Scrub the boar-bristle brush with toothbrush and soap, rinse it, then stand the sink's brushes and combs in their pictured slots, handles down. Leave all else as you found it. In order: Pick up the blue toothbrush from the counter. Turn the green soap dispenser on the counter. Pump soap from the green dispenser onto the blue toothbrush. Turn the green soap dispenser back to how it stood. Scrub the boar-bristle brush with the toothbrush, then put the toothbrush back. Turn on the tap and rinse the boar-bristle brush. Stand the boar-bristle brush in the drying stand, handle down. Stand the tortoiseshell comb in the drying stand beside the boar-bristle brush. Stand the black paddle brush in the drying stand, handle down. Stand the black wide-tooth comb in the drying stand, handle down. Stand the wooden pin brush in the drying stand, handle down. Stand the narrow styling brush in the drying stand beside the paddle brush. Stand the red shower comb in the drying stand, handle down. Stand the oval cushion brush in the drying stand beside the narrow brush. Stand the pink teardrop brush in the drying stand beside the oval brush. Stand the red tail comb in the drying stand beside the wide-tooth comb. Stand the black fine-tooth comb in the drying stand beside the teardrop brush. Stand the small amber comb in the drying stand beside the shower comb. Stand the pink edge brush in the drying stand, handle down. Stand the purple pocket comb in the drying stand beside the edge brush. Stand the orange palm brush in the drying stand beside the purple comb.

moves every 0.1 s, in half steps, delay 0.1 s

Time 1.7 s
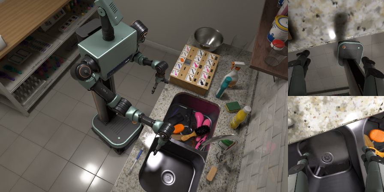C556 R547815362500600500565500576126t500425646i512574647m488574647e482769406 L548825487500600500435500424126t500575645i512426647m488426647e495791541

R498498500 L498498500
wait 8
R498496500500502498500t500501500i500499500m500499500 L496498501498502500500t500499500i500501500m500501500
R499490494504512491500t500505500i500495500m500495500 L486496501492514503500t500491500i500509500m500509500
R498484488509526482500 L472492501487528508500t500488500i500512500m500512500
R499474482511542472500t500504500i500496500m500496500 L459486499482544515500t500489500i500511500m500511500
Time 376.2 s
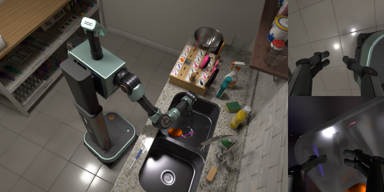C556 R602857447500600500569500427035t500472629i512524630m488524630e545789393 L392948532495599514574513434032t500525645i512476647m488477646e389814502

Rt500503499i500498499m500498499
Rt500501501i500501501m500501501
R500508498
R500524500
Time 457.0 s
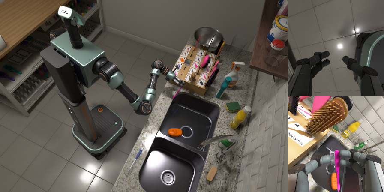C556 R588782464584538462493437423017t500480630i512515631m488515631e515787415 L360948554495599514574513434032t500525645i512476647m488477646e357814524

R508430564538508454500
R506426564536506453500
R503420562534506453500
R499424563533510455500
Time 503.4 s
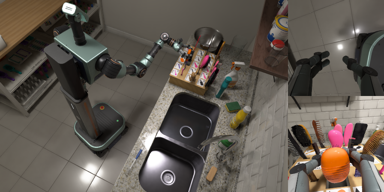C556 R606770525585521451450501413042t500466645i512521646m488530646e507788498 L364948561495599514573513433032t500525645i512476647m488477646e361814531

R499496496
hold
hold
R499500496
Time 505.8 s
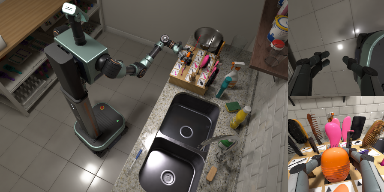C556 R606778524582522448446504416042t500466645i512521646m488530646e507788498 L364948561495599514573513433032t500525645i512476647m488477646e361814531

R498520498
R498518498
R500514498t500517496i500485495m500489497
Rt500506499i500495499m500496499
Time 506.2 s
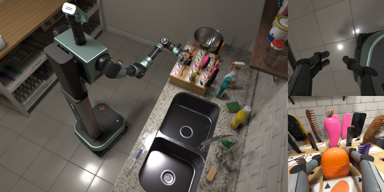C556 R606783524583521448446504416042t500466645i512521646m488530646e506790497 L364948561495599514573513433032t500525645i512476647m488477646e361814531

Rt500499500i500501500m500501500
R497498496t500498500i500502500m500502500
Rt500497500i500503500m500503500
Rt500496500i500504500m500504500
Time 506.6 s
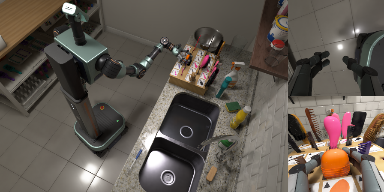C556 R606783524583521448446504416046t500464645i512523647m488532646e506790497 L364948561495599514573513433032t500525645i512476647m488477646e361814531

Rt500495500i500514500m500505500
Rt500498500i500514500
Rm500503500
Rt500501500
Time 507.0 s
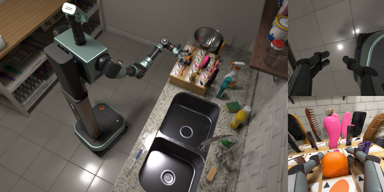C556 R606783524583521448446504416059t500460645i512535647m488537646e506790497 L364948561495599514573513433032t500525645i512476647m488477646e361814531

hold
hold
hold
hold
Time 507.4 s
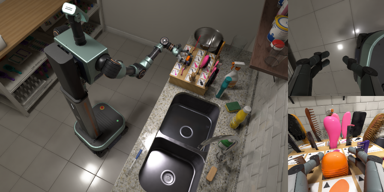C556 R606783524583521448446504416060t500460645i512538647m488538646e506790497 L364948561495599514573513433032t500525645i512476647m488477646e361814531

R496484501
R494468501
R492450503
R489440504
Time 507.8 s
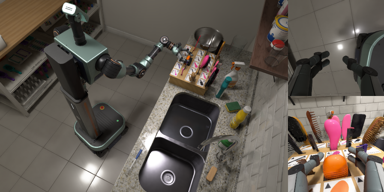C556 R605780525583521448446504416060t500461645i512538647m488538646e506789497 L364948561495599514573513433032t500525645i512476647m488477646e361814531

R479434508500502500500
R466434512
R445436522
R426444532
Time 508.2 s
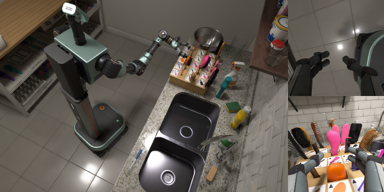C556 R600767527582521447445504416060t500461645i512538647m488538646e505786502 L364948561495599514573513433032t500525645i512476647m488477646e361814531

R408462541
R396478545498500500500
R406490540
R430494529500500500500
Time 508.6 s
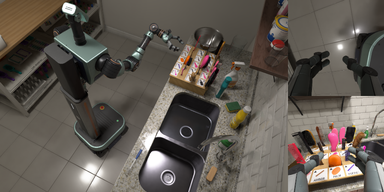C556 R581760536582521447446503416060t500461645i512538647m488538646e493785510 L364948561495599514573513433032t500525645i512476647m488477646e361814531

R466496512
R490500502
R501500496
hold
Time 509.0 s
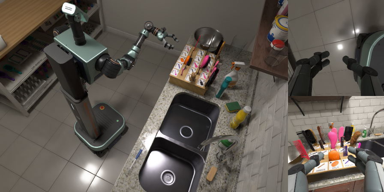C556 R574760539582521447446503416060t500461645i512538647m488538646e486785513 L364948561495599514573513433032t500525645i512476647m488477646e361814531

hold
hold
hold
hold
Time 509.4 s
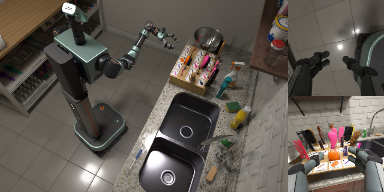C556 R574759539582521447445503416060t500461645i512538647m488538646e486785513 L364948561495599514573513433032t500525645i512476647m488477646e361814531

hold
hold
hold
hold
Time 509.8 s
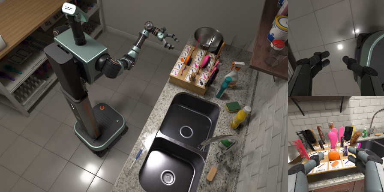C556 R574759539582521447445503416060t500461645i512538647m488538646e486785513 L364948561495599514573513433032t500525645i512476647m488477646e361814531

hold
hold
hold
hold
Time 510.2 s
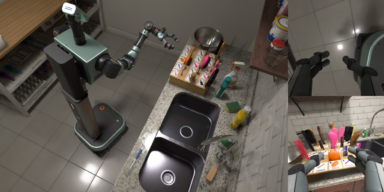C556 R574759539582521447445503416060t500461645i512538647m488538646e486785513 L364948561495599514573513433032t500525645i512476647m488477646e361814531

done
